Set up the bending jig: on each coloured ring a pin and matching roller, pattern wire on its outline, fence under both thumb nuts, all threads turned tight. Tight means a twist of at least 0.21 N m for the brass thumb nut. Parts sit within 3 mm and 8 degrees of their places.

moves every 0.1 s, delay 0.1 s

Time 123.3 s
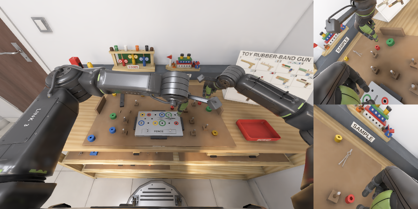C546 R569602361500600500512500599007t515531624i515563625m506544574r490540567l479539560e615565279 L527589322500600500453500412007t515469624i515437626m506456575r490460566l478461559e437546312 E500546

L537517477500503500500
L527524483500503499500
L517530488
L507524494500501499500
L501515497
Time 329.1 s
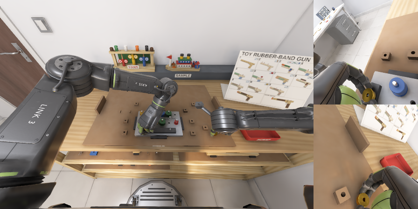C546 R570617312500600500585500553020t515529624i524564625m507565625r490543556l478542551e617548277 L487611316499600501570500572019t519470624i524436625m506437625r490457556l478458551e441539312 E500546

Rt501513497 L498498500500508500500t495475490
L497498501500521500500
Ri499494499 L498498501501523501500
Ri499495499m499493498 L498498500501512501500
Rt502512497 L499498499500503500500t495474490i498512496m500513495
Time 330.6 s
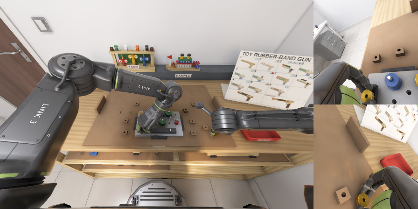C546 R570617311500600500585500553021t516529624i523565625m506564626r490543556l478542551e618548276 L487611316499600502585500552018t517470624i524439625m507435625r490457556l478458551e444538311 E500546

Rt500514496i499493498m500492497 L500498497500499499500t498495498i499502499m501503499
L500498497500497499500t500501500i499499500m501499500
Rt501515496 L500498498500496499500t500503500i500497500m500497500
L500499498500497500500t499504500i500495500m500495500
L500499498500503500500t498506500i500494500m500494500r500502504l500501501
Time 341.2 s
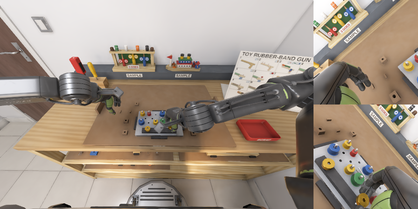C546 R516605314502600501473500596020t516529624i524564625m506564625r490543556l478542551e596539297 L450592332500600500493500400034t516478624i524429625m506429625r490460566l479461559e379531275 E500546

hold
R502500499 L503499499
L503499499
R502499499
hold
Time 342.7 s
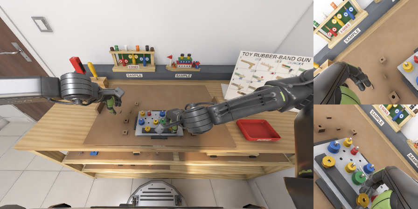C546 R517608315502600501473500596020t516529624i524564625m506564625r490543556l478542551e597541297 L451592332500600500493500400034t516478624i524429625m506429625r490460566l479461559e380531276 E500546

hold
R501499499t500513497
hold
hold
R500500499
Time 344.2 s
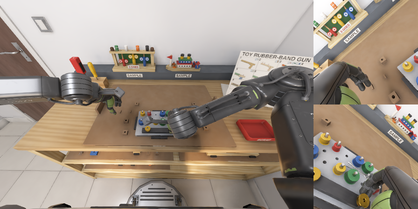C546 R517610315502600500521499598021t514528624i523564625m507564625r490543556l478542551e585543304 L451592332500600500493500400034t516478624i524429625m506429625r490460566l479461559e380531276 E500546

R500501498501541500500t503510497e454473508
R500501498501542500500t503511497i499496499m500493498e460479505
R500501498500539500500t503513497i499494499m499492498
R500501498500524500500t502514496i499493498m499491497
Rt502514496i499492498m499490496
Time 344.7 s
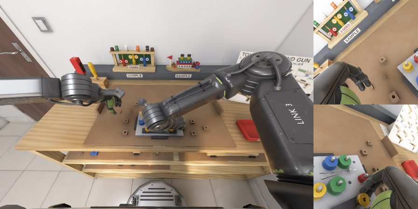C546 R517610315502600501581497558020t515530624i523565625m506565625r490543556l478542551e565536309 L451592332500600500493500400034t516478624i524429625m506429625r490460566l479461559e380531276 E500546

Rt502513497
R501501499499500500500t502512497i499493498m500491497
hold
Ri499494498m500492497
R500501498t501509498i499496499m500494498
R500501499500498501500t500503499i500498499m500498499
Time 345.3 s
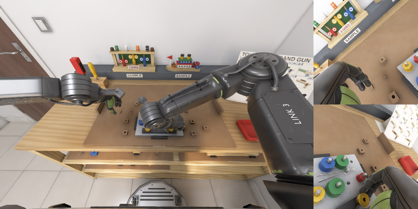C546 R517610315503600501583497556020t515529624i524564625m506564625r490543556l478542551e563537309 L451592332500600500493500400034t516478624i524429625m506429625r490460566l479461559e380531276 E500546

R500501499500496501500t500499500i500501500m500501500
R500501499500495500500t500497500i500503500m500503500
R500501499499492500500t500495500i500505500m500504500
R501500500499474500500e515492496
R501498500499456500500i500502500m500502500
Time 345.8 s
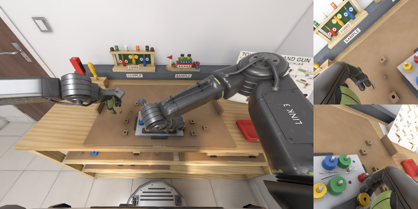C546 R517610315503600501578497562026t515526624i524567625m506568625r490543556l478542551e564537309 L451592332500600500493500400034t516478624i524429625m506429625r490460566l479461559e380531276 E500546

R502498499500448500500t500499500m500502500r500499502l500499501e540487488
R502498499500447500500m500501500r500497503l501498503
R502498499499447500500i500501500r500498506l501498506e553495478
R502499499499446500500r500500504l501498504
R502499499500448500500r500500503l500500502e548496470
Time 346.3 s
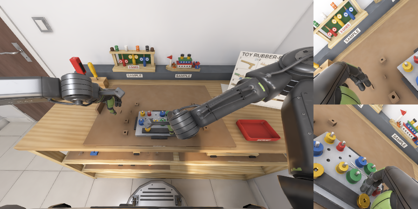C546 R517610315503600500496500600031t515523624i524570625m506570625r490541559l479540554e585532301 L451592332500600500493500400034t516478624i524429625m506429625r490460566l479461559e380531276 E500546

R502499499499451500500r500500502l500500502
R501499500499459500500l500500502
R500499501500468500500r500500502
R500499500499472500500r500500502l500500502e496478493
R501499499499472500500e484467495
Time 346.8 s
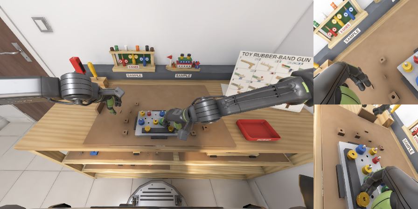C546 R517610315503600501423502564032t515523624i524571625m506570625r490541563l478539558e601527289 L451592332500600500493500400034t516478624i524429625m506429625r490460566l479461559e380531276 E500546

R501498500500476500500r500500502e485476498
R500498502501481500500e500501501
R500499501500481500500
R501500499499481500500e518536504
R501500498500481500500
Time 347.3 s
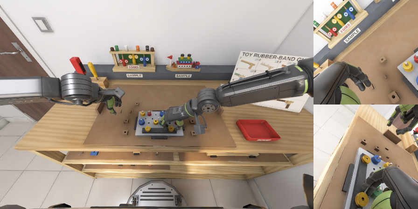C546 R517610315503600501403503526032t515523624i524571625m506570625r490541566l478539559e599523288 L451592332500600500493500400034t516478624i524429625m506429625r490460566l479461559e380531276 E500546

R501500499500478500500
R500499499499469500500
R500500499499461500500e491528515
R500500499499455500500
R499500499499450499500e470516524
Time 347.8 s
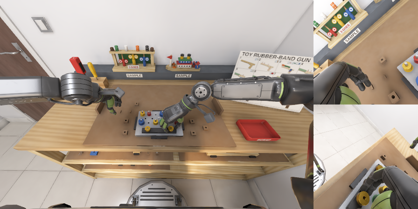C546 R517610315502600501404502473032t515523624i524571625m506570625r490541566l478539559e602540293 L451592332500600500493500400034t516478624i524429625m506429625r490460566l479461559e380531276 E500546

R499500498499447499500
R500499498499445500500e459507523
R500500498499446500500
R500500499500447499500e456501517
R501500499500447499500
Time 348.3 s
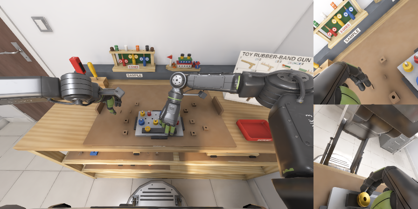C546 R517610314501600500471501404032t515523624i524571625m506570625r490541566l478539559e582546305 L451592332500600500493500400034t516478624i524429625m506429625r490460566l479461559e380531276 E500546

R501499499500446499500e463497509
R501499499500446499500
R501499499500447499500t500502500i500499500m500498500e471493504
R501499499500461499500t500504500i500496500m500495500
R501499499500481499500
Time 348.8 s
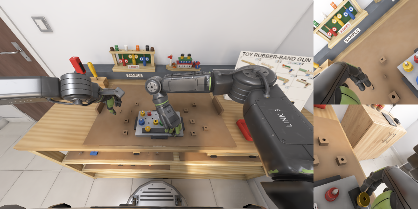C546 R517610315502600500565499424031t515524624i524570625m506570625r490541566l478539559e564545310 L451592332500600500493500400034t516478624i524429625m506429625r490460566l479461559e380531276 E500546

R502499499500494500500t500504500i500496500m500495500
Rt500503500i500496500
Rt500507499m500497499
R500500499501501500500t502517495i499493498m500492497r500500497l501500498
R500500499501517500500t503525491i498490496m500489494
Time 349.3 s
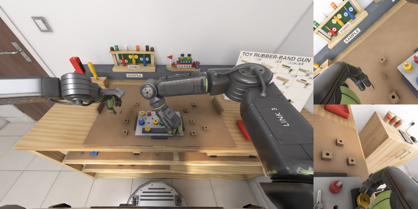C546 R517610315502600500578499437023t515527624i524565625m506565626r490541566l478539559e562544310 L451592332500600500493500400034t516478624i524429625m506429625r490460566l479461559e380531276 E500546

R501500500501539500500t502520493i498491497m500490496l501501497e514506499
R502499500501552501500t502519494i498490497m499489496r500500497
R502499500501555501500t502519494i499489497l500500498e532502494
R502499500501555501500t502521493i499488497m499488496r500500497l500500498
R502499500501555501500t502520494i499489497m500489496r499500497l500500498e542500487
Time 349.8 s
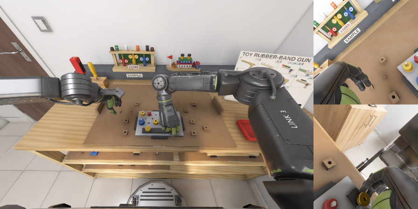C546 R517610315502600501519500402020t515530624i524565625m505564625r491541562l479540556e572546309 L451592332500600500493500400034t516478624i524429625m506429625r490460566l479461559e380531276 E500546

R502499500501556501500t502518494i498490497l500501498
R502499500502555501500t502516495i498492497m501491496r500501497l500501498e545494479
R502499500502555501500t501514496i498492498m501492497l500501498
R502499500502555501500i498492498m500492497r500501498l500501498e539487474
R502498500501551501500t501513496l500501498
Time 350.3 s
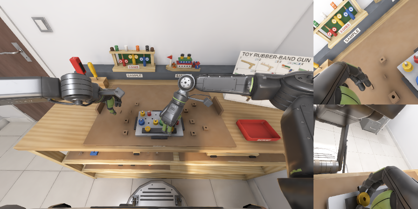C546 R517610315503600501425503434020t515530624i524565625m506564625r490541558l478541553e594545299 L451592332500600500493500400034t516478624i524429625m506429625r490460566l479461559e380531276 E500546

R502498500501546501500r499501499e521477479
R502499500502541501500i499492498
R501498500502531501500e500469489
R501498500501522501500
R501498500501518500500e486466496
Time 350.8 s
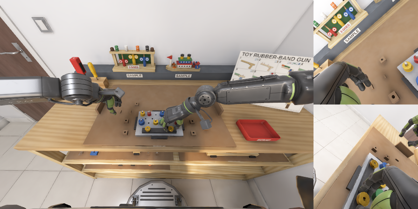C546 R517610315502600500400502509020t515530624i524566625m506564625r490542556l478542551e603532289 L451592332500600500493500400034t516478624i524429625m506429625r490460566l479461559e380531276 E500546

R501498499501517500500
R501498499501517500500e484473497
R500498498500518499500e499494498
R500498498500524500500e514523501
R500498498501530501500e520540504
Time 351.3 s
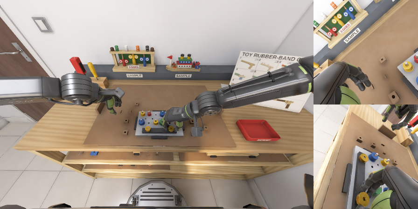C546 R517610315503600500409502542020t515529624i524565625m506563625r490542556l478542551e597519288 L451592332500600500493500400034t516478624i524429625m506429625r490460566l479461559e380531276 E500546

R500498499501533501500m500494498r500501499e513538508
R500498500501538500500
R499497500501544500500t502513497
R499498499501550501500e462505528
R499498500501553501500
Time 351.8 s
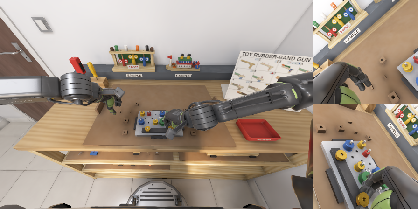C546 R517610315503600500456501590020t515529624i524565625m506563625r490543556l478542551e598535294 L451592332500600500493500400034t516478624i524429625m506429625r490460566l479461559e380531276 E500546

R498498499501555500500t503513497i498494498m500495498e442498528
R499498499501555500500t503512497i499496499m500496498e442497521
R499499499501555500500t504511497e448498515
R499499499500555500500t504510497i499497499e454496509
R500499499500545500500
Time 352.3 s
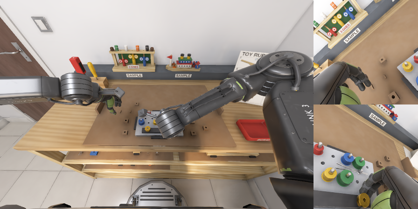C546 R517610315502600501554498584021t513528624i524564625m506564625r490543556l478542551e571535307 L451592332500600500493500400034t516478624i524429625m506429625r490460566l479461559e380531276 E500546

R500499499500523499500t504510498i499496499m500493498
Rt504513497i499494498m500491497
R501499499499501500500t504516496i499492498m500490496
Rt503515496
Rt501508498i499496499m500495498
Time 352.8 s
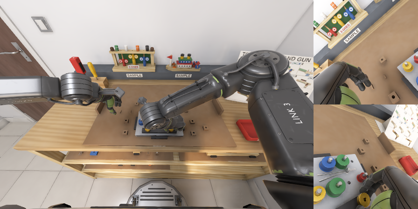C546 R517610315503600501583497556020t515529624i523564625m506564626r490543556l478542551e563536309 L451592332500600500493500400034t516478624i524429625m506429625r490460566l479461559e380531276 E500546

R501499499500497500500t500501500i499500500m500499500
R501499500500495500500t500498500i500502500m500502500
R501499500500495500500t500496500i500504500m500504500
R501499500500487500500t500496500i500504500m500505500
R501499499499467500500i500503500m500503500
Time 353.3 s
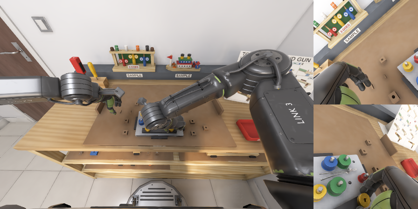C546 R517610315502600501580497560025t515527624i523567625m505567626r490543556l478542551e564535309 L451592332500600500493500400034t516478624i524429625m506429625r490460566l479461559e380531276 E500546

R501499499499452500500m500503500r500498504l500499503e533487491
R502499499500447500500t500499500m501501500r500499504
R502498498500447500500t500499500i500501500r500498507l501498506e547492481
R502499498499447499500m501500499l501499503
R502499499499448499500r500499505e552498473
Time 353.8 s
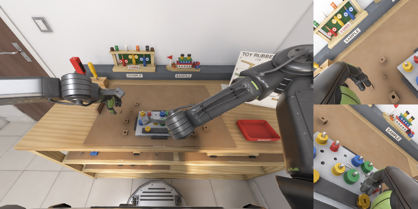C546 R517610315502600501508499600031t515524624i523570625m506571626r490541560l478541554e582531302 L451592332500600500493500400034t516478624i524429625m506429625r490460566l479461559e380531276 E500546

R502499500499449500500r500499503l500500502
R502499500499454500500r500500502e532491475
R501499500499462500500r500500501
R500499500499470501500r500500501l500500501
R500500499499472501500l500500501e489472494
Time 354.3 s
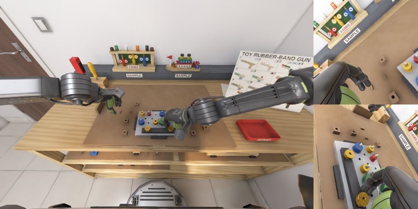C546 R517610315503600500427502569032t515524624i523570625m507571625r490540565l478540558e600527290 L451592332500600500493500400034t516478624i524429625m506429625r490460566l479461559e380531276 E500546

R501499499500474500500e477464496
R501498502501479500500e484479499
R500499502501483500500e504508502
R500499500500483500500l501499501
R501500499499483500500
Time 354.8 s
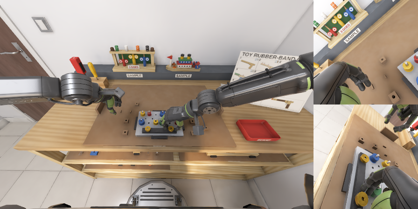C546 R517610315503600501405502532032t515524624i523570625m507571625r490540566l478540559e596518288 L451592332500600500493500400034t516478624i524429625m506429625r490460566l479461559e380531276 E500546

R502499499500483500500
R501499498500481500500
R500499498499472500500
R500500499499462499500
R500500500500456499500e482525520
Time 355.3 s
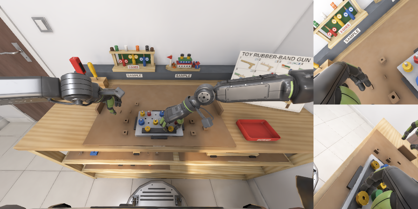C546 R517610315502600500400502492032t515524624i523570625m507571625r490540566l479539560e603535291 L451592332500600500493500400034t516478624i524429625m506429625r490460566l479461559e380531276 E500546

R499500499499450500500
R499500498499447500500e464513525
R500500498499447499500
R500500498499446499500e456504521
R500500499499446499500
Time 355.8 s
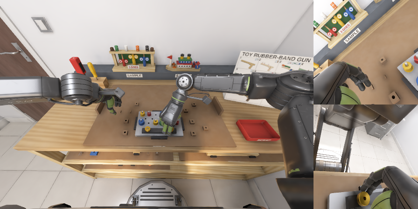C546 R517610315502600501447502415032t515524624i523571625m507571625r490540566l479539560e588546303 L451592332500600500493500400034t516478624i524429625m506429625r490460566l479461559e380531276 E500546

R501499499500446499500e457500514
R501499499500446499500
R501499499500447499500e465496507
R501500499500447499500
R501499499500458499500t500505500i500495500m500496500e480494502
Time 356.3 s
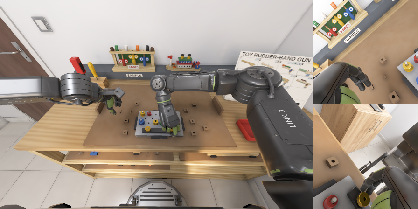C546 R517610315502600500546500411032t515524624i523571625m507571625r490540566l479539560e567545310 L451592332500600500493500400034t516478624i524429625m506429625r490460566l479461559e380531276 E500546

R501499499500478500500
R502499499500492500500i500495500m500496500
Rt500503500i501500500m500496500
Rt501507498i500497499m500498499r500500499
Rt502517495i499492498m499494498r500500497l500500498
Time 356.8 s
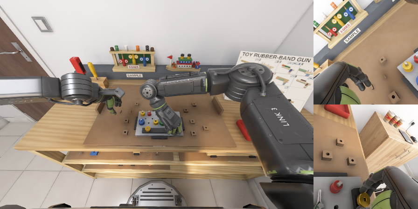C546 R517610315502600501578499437024t515528625i524567625m507566625r490540566l479539560e562544310 L451592332500600500493500400034t516478624i524429625m506429625r490460566l479461559e380531276 E500546

R501499499501513500500t502521493i498490497m499492496l501500497
R501499499501535500500t502518494m499492497r500500497e513505499
R502499499501550501500m500492497r500500497l501501497e523503497
R502499499501554501500t502517495r500500497
R501499499501554501500t502516495i499491498r500500497l500500498e535503492
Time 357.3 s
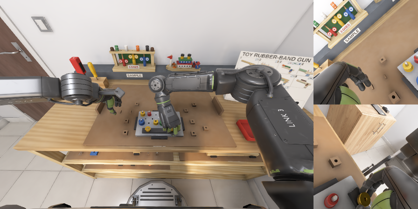C546 R517610315502600501532500405020t515530624i523565625m506565624r490540562l479540556e567545309 L451592332500600500493500400034t516478624i524429625m506429625r490460566l479461559e380531276 E500546

R501499499501554501500t502519494i499490497m500491497r500500497l500500498
R501499500501554501500t502516495i499491498m500493498l500500498e542499485
R501499500501554501500t501515496i499492498r500501497l500501498
R501499500502554501500t501514496m500494498l500501498e543493477
R501499501502555501500t501515496m500493498e538486475
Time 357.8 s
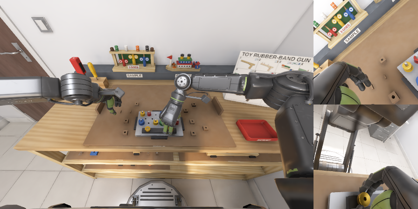C546 R517610315503600500435502424020t515530624i524565625m506566625r490540558l479540553e589546302 L451592332500600500493500400034t516478624i524429625m506429625r490460566l479461559e380531276 E500546

R501498501502552501500t502516495i498491497m499492497r500501499l500501499
R501498501502546501500t502517495i498490497l500501499
R501498501502541501500t501515495i498491497r500502499e509472484
R501498501501532500500m500493498
R500498501501522500500t500514496
